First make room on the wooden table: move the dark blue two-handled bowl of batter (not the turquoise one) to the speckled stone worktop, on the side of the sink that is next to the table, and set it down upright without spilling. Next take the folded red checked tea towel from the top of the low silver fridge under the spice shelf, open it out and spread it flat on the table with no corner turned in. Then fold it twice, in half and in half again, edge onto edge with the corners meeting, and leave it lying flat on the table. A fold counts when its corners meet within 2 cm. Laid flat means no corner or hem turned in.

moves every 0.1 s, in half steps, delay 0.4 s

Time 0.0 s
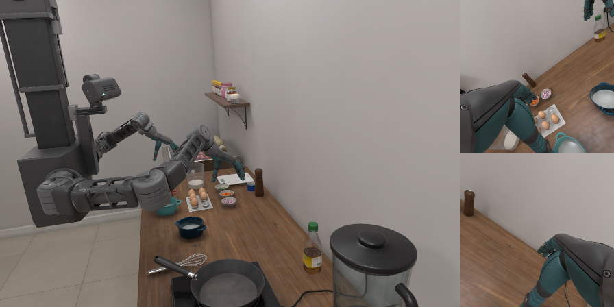C517 R488627568500600500597500522096t515488623i521606624m504606625r487607622e434599477 L409627649500600500403500477096t515512623i521394624m504394625r487393622e317615692

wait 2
R495504506502498502500
R490510515508498505500
R485518527513496509500e502506504
R478524538517494512500e502508504
R469526547522494517500e502510504
R460532556528494521500e502516502
R453534563531494526500e501524506
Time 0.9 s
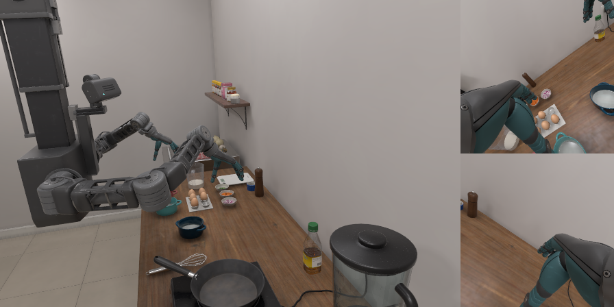C517 R486629571497600505597502524096t515488623i521606624m504606625r487607622e434600477 L409627649500600500403500477096t515512623i521394624m504394625r487393622e317615692

R444532570537494530500e502526504
R435528575540494537500e501530506
R429518579546498541500e501526506
R425514580549502548500e500534504
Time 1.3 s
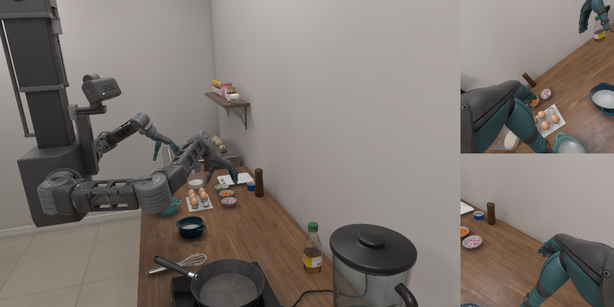C517 R478635582482596522595511530096t515488623i521606624m504606625r487607622e434603478 L409627649500600500403500477096t515512623i521394624m504394625r487393622e317615692

R423504580552504554500e499536506
R427492579554508560500e497542506
R434482573555514566500e497542508
R444472566554518572500e495544508
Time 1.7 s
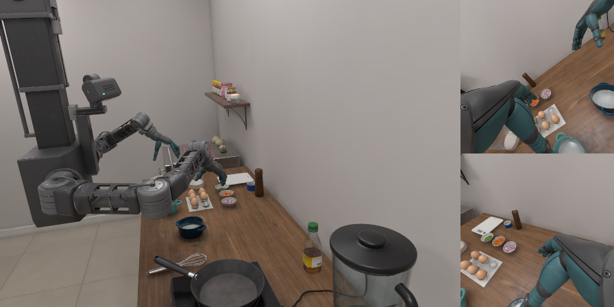C517 R462639599456576549589527537096t515488623i521606624m504606625r487607622e434609480 L409627649500600500403500477096t515512623i521394624m504394625r487393622e317615692

R459468558554524578500e493546505
R479466548551528584500e493546509
R498470538549534588500e491548507
R521474526547538590500e489546507
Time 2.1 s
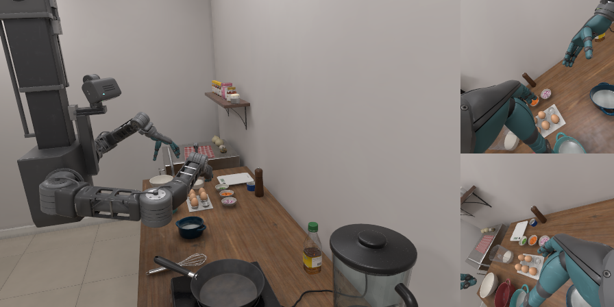C517 R447633615437526573574550546096t515488623i521606624m504606625r487607622e434617481 L409627649500600500403500477096t515512623i521394624m504394625r487393622e317615692

R541474514545542587500e489540505
R556464500543544581500
R566458489542544575500
R575460480542546577500
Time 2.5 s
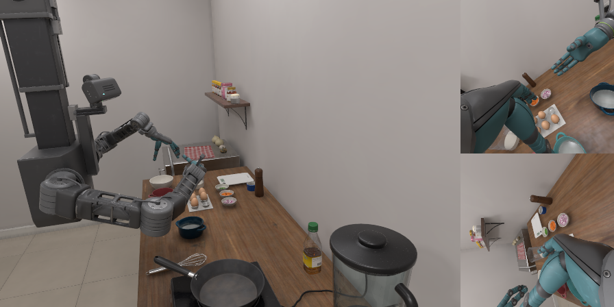C517 R447624624459464584546571553096t515488623i521606624m504606625r487607622e432626483 L409627649500600500403500477096t515512623i521394624m504394625r487393622e317615692

R585470473547546590500
R594488470557546609500e495520528
R594514468563544620500e494522536
R580538468565542622500e494518538
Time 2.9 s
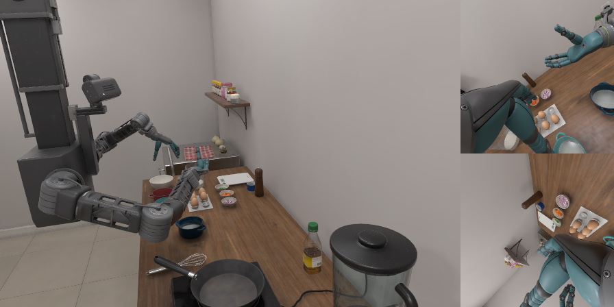C517 R462616622516432572522573565096t515488623i521606624m504606625r487607622e431629485 L409627649500600500403500477096t515512623i521394624m504394625r487393622e317615692

R562558469563542620500e494518538
R537574470562542615500e494516536
R515584473559544609500e492516535
R494588477553546604500e490516533
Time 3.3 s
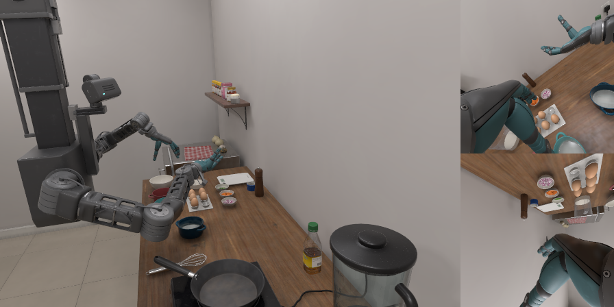C517 R483618614583453530494546588096t515488623i521606624m504606625r487607622e430633491 L409627649500600500403500477096t515512623i521394624m504394625r487393622e317615692

R474588483547548600500e490514535
R457582487542548593500e492512533
R445574490535548586500e491512531
R437564491528548579500e491510529
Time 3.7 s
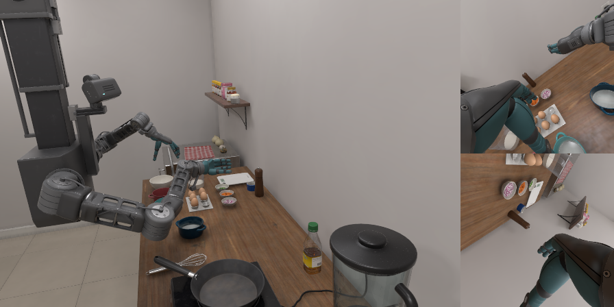C517 R489637607597525495504504600096t515488623i521606624m504606625r487607622e429637498 L409627649500600500403500477096t515512623i521394624m504394625r487393622e317615692

R430554494522546575500e491508527
R430546496517542568500e491508525
R430534496512540560500e492508521
R432526497508536553500e492508519
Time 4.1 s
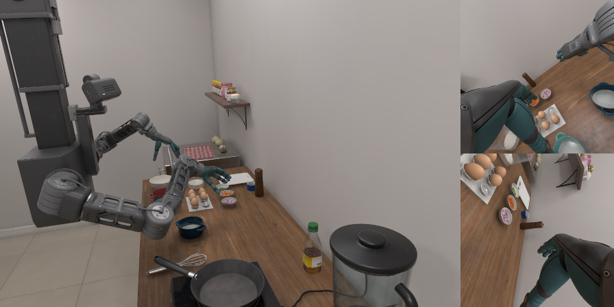C517 R479653605564575483535491593096t515488623i521606624m504606625r487607622e427639503 L409627649500600500403500477096t515512623i521394624m504394625r487393622e317615692

R438518495505532547500e492506517
R444512496502526540500e492506515
R452508497498522534500e494504515
R462506498497518528500e495504511
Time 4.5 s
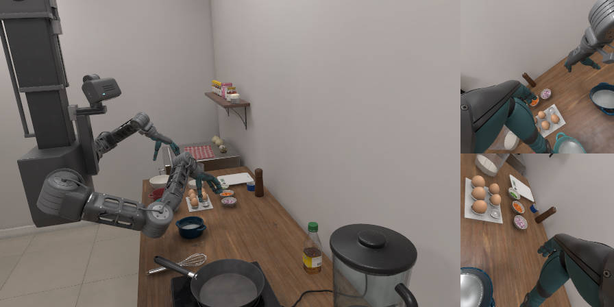C517 R460664604512597480564508576096t515488623i521606624m504606625r487607622e425641509 L409627649500600500403500477096t515512623i521394624m504394625r487393622e317615692

R470502497498514520500e497502510
R478500498498510514500e497502506
R488500499499506508500e498500502
R496500500500502504500
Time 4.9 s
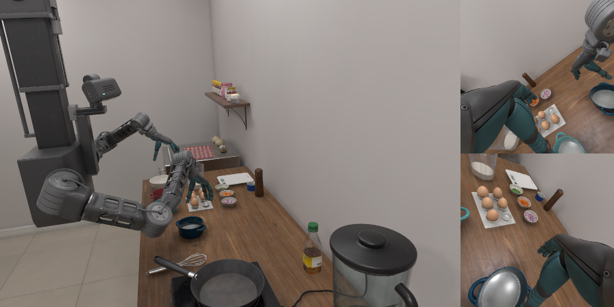C517 R449666603484597480572525565096t515488623i521606624m504606625r487607622e423642512 L409627649500600500403500477096t515512623i521394624m504394625r487393622e317615692

R500500500
hold
hold
R500516500t500510501i500490501m500489500r500489500e505496492
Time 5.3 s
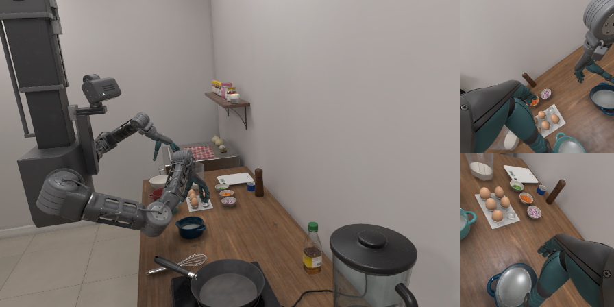C517 R446666602476595480573531561096t515488623i521606624m504606625r487607622e423642512 L409627649500600500403500477096t515512623i521394624m504394625r487393622e317615692

R500530500t500505501i500497501m500498500r500494500e508494485
R500538498t500519503i500490502m500493500r500493500e505500487
R500532500t500509500i500491500m500492500r500493500
R500520500t500510500i500490500m500488500r500488500
Rt500504499i500494499m500488500r500489500
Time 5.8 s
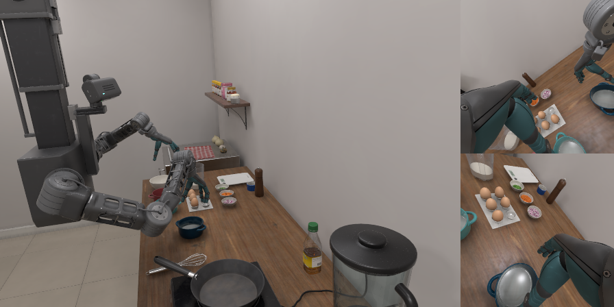C517 R446668602476595480573531561092t515493624i521599626m504600625r488600622e424642511 L409627649500600500403500477096t515512623i521394624m504394625r487393622e317615692

Ri500500499m500498500r500496500
R500500500t501518499i500491500m500495500r500497500
Rt500502500i500496500m500497500
Rt500509499i500493500m500494499
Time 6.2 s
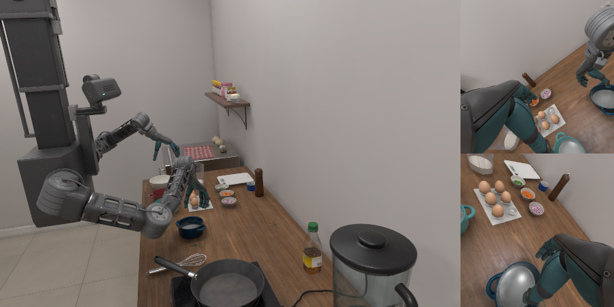C517 R446673602476595480573531561069t515506625i521590626m504591625r488590622e424643510 L409627649500600500403500477096t515512623i521394624m504394625r487393622e317615692

R502502500t499496500i500498500m500496500r500496500
R508514503t500503500m500499500
R513528507t500502500i500495500m500495500r500495500
R519544512m500495500r500495500
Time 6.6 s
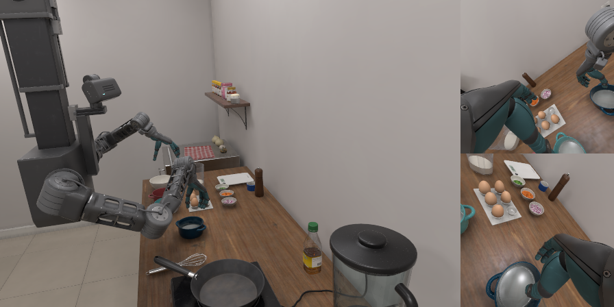C517 R446673602476595480573531561054t516515625i521583626m504585625r488586622e424643510 L409627649500600500403500477096t515512623i521394624m504394625r487393622e317615692

R523556513t500503500i500495500m500495500r500495500
R521556510t500503500i500495500m500495500r500495500
R515548508t500503500i500495500m500495500r500495500
R508540505t500501500i500498500m500499500r500496500
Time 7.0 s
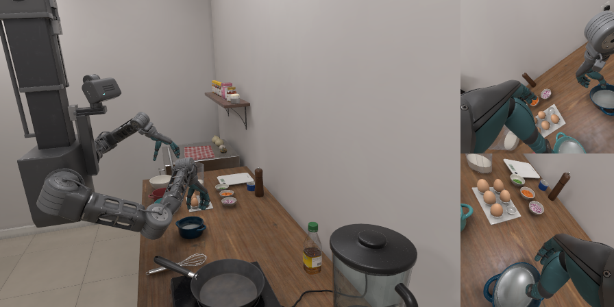C517 R448677603476595480573531561047t515517625i521579626m504580625r488581622e423644511 L409627649500600500403500477096t515512623i521394624m504394625r487393622e317615692

R502538502t500508499i500495499m500498500r500497500
R500534500t500500499i500498500m499500500
R500528500t500508498i500494499m500497499
R500516500t500498500i500501500m500498500
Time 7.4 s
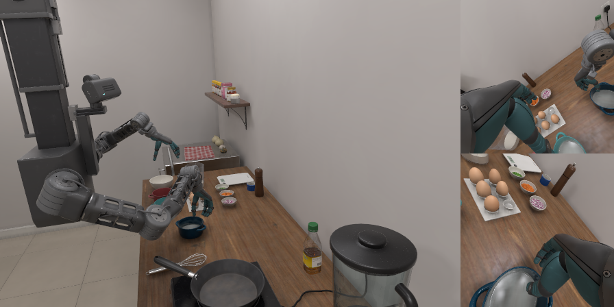C517 R451688605476595480573531561038t515520625i521573626m504574625r488574622e421646513 L409627649500600500403500477096t515512623i521394624m504394625r487393622e317615692

Rt500498501
hold
Rt500503500i500496500m500496500r500495500
Rt500505500i500496500m500495500
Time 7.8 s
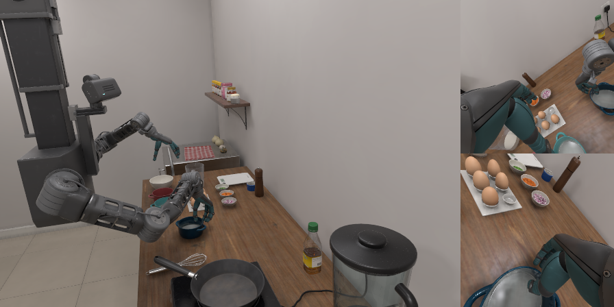C517 R451694605476595480573531561029t515526623i521568625m504572625r488572622e420648513 L409627649500600500403500477096t515512623i521394624m504394625r487393622e317615692

Ri500496500m500495500r500495500
Rt500504500i500496500m500495500r500495500
Rt500504500i500496500m500495500r500495500
Ri500496500m500495500r500495500
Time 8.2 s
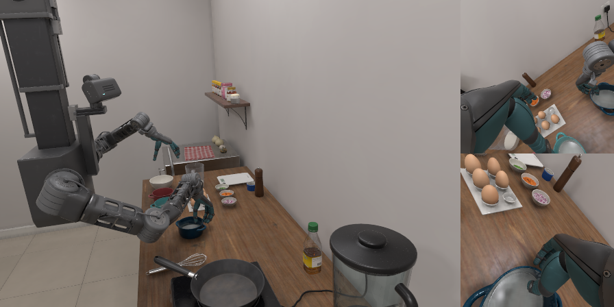C517 R451694605476595480573531561029t515524624i521568625m504569625r488570622e420648513 L409627649500600500403500477096t515512623i521394624m504394625r487393622e317615692

Rt500504500i500496500m500495500r500494500
Rt500504500i500496500m500495500r500495500
Rt500504500i500495500m500495500r500494500
Rt500504500i500495500m500495500r500494500
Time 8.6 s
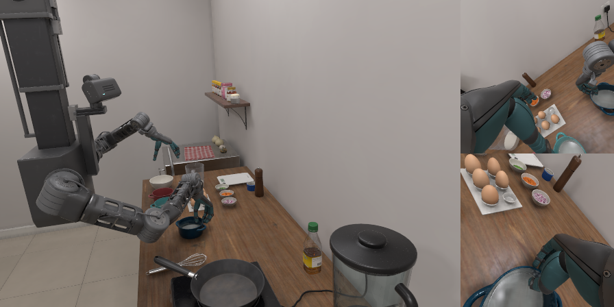C517 R451694605476595480573531561020t515529624i521564625m504564625r488564622e420648513 L409627649500600500403500477096t515512623i521394624m504394625r487393622e317615692

Rt500504500i500495500m500499500r500494500
Rt499504500i500498500
Rt499504500i500501500
Rt500504500m500501500
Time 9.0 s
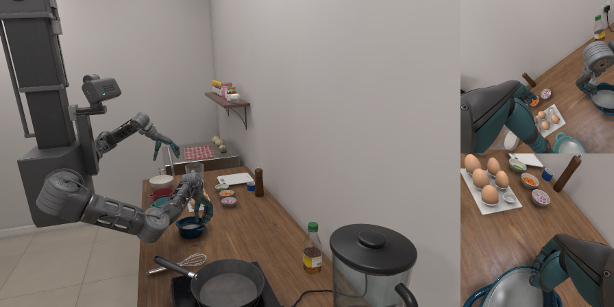C517 R451694605476595480573531561010t515534624i521559625m504558625r488557622e420648513 L409627649500600500403500477096t515512623i521394624m504394625r487393622e317615692

Rt501506498i500494498m500498499r500499500
Rt502519492i499486495m500493497
Rt504530484i499480491m501490495
Rt504533482i499480490m501490495r500499499
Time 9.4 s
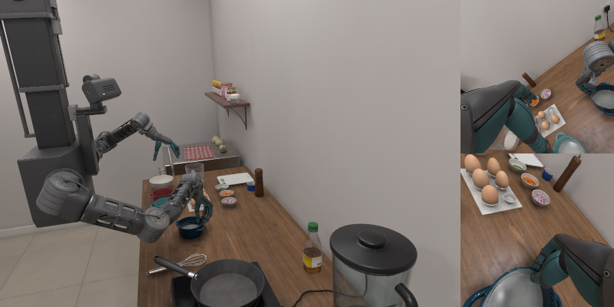C517 R451694605476595480573531561003t515539625i521557626m504557625r488551622e420648513 L409627649500600500403500477096t515512623i521394624m504394625r487393622e317615692

Ri500479491r501494497
Rt506532483i503479491
Rr501495498
hold
hold
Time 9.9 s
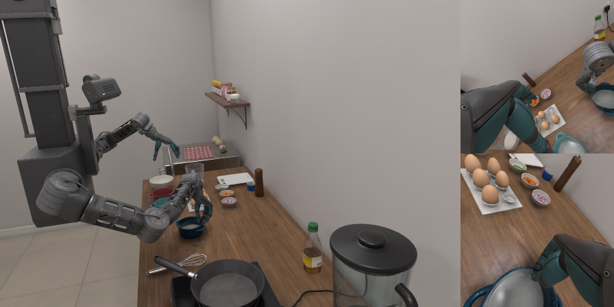C517 R451695605477595480573531561000t514541624i519555625m504555624r488550621e420648513 L409627649500600500403500477096t515512623i521394624m504394625r487393622e317615692

R500484500498500504500
R502466500495500506500
R504446500495500506500
R504434498495500506500t504533482r500499499
R505414492e520462504
R505400487e522458498
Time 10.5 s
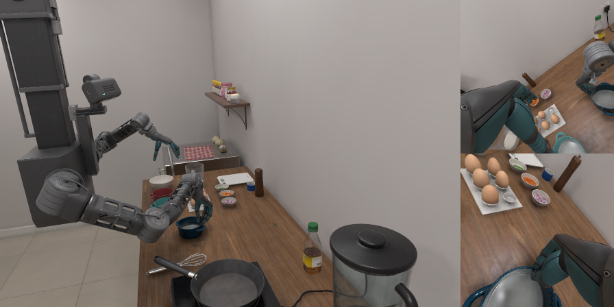C517 R451693605475595480572532561000t515540624i520555625m504555624r488549621e420647513 L409627649500600500403500477096t515512623i521394624m504394625r487393622e317615692

R506392481e523456492
R507394473e528448485
R511402453498502502500e537434458
R518416430e542422430
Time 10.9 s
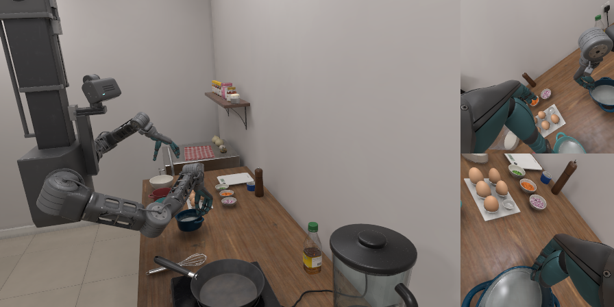C517 R452681605473594478572535560000t515540624i520555626m504555624r488548620e422643514 L409627649500600500403500477096t515512623i521394624m504394625r487393622e317615692

R524440408498504502500i500479490r500500501e532440411
R525460398e518468407
R522478392498504504500e504496406
R522484392498504504500e498500409
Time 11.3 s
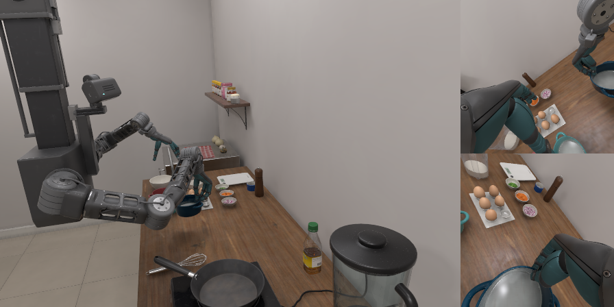C517 R453660599473594478572535560000t515540624i520555626m504555624r488548620e428632509 L409627649500600500403500477096t515512623i521394624m504394625r487393622e317615692

R526488390498504502500
R526486390500504502500
R524486390500504502500
R524486390498504502500
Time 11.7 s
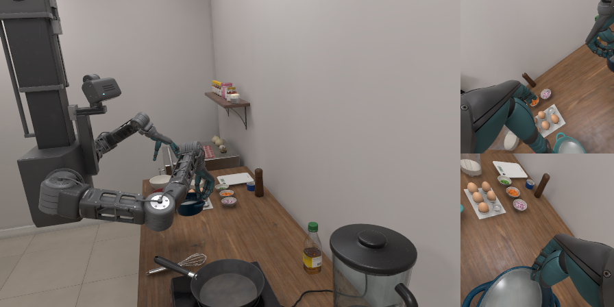C517 R458651576473594478574535558000t515540624i520555626m504555624r488549621e433625485 L409627649500600500403500477096t515512623i521394624m504394625r487393622e317615692

R526486390498504502500
R524486390498504504500
R524486392498504502500
R524486392498504502500e466484428
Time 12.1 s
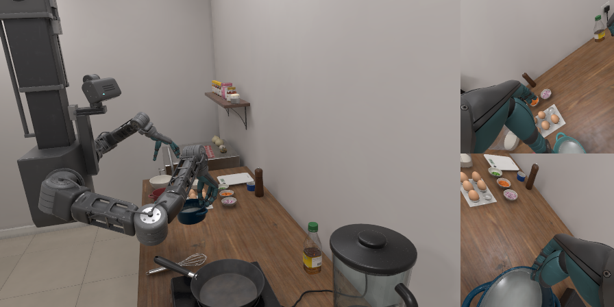C517 R463649553472594480575534556000t515540624i520555626m504555624r488549621e429626467 L409627649500600500403500477096t515512623i521394624m504394625r487393622e317615692

R524488392500504502500e463482432
R523486396498504502500e463482438
R520488410498504502500
R518490428t503533482m500492496
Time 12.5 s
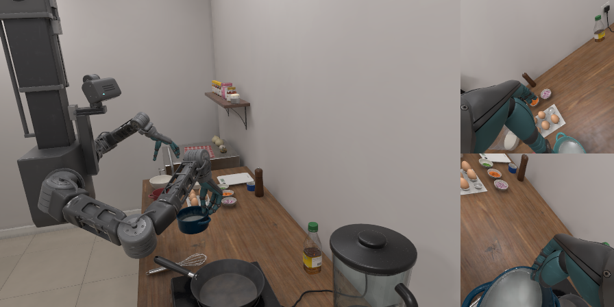C517 R468646531472594480577535554000t515540624i520555626m504555624r488549621e422624451 L409627649500600500403500477096t515512623i521394624m504394625r487393622e317615692

R514492447
R508494465
R504496482498502504500
hold
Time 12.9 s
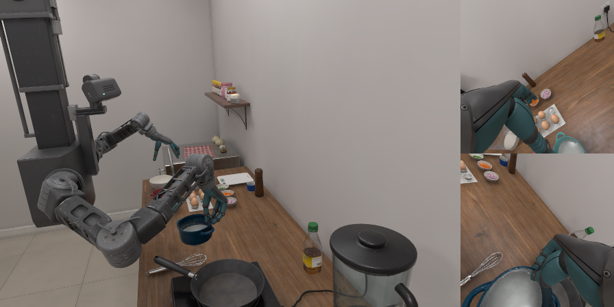C517 R472644511471594481578535551000t515540624i520555626m504555624r488549621e415621439 L409627649500600500403500477096t515512623i521394624m504394625r487393622e317615692

hold
hold
hold
B500497501
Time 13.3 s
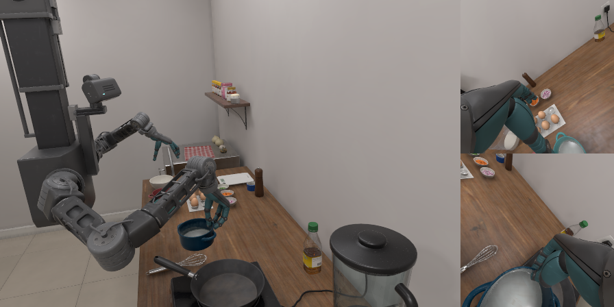C517 R474644504470593480578536551000t515540624i520555626m504555624r488549622e414620438 L409627649500600500403500477096t515512623i521394624m504394625r487393622e317615692

B500491501
B500483502
B500476503
B500470505
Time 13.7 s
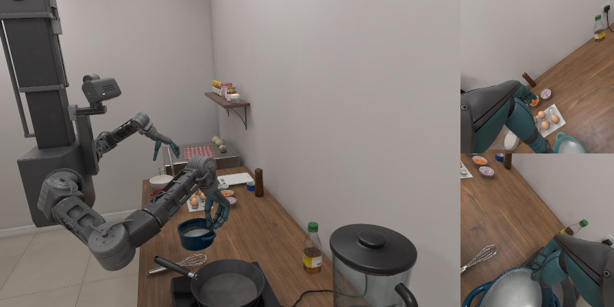C517 R474644504470593480578536550000t515540624i520555626m504555624r488549622e414620437 L409627649500600500403500477096t515512623i521394624m504394625r487393622e317615692

B501464506
B501457507
Ri499478489m501493497r500499499 B500451508
B499446508
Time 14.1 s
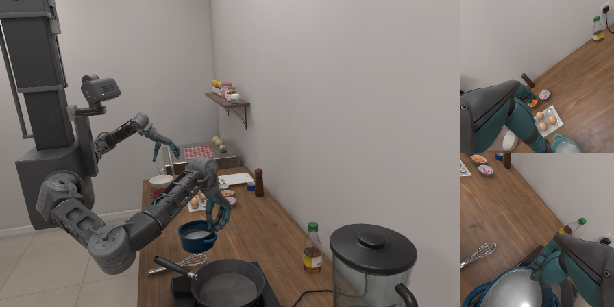C517 R476644498470593480578536551000t515540624i520555626m504555624r488549622e417620430 L410627643500600500403500477096t515512623i521394624m504394625r487393622e318615683

B499442509
Ri498479490m500492497r500497499 B499437510
B498433511
B497430511
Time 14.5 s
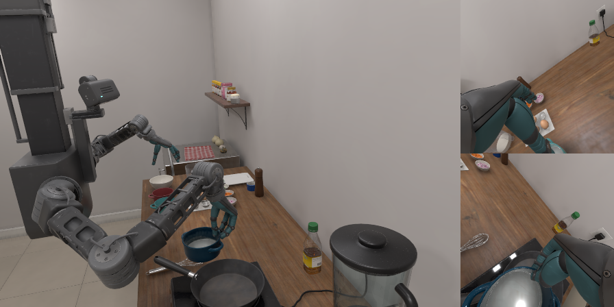C517 R481644484470593479577536553000t515540624i521555625m504555625r488549621e424620413 L412627627500600500403500474096t515512623i521394624m504394625r487393622e319615664

Rr501499500 B497427511
B497425511
B496424512
B495423512
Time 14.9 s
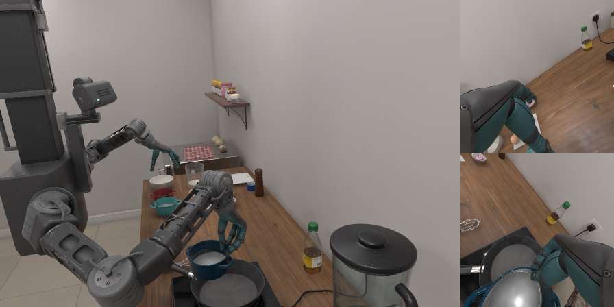C517 R488644465471593479576536555000t515540624i522554625m504555625r487549621e431620395 L415626607500600500404500472096t515512623i521394624m504394625r487393622e321615644

B494423512
B493424512
B493425512
B493426511
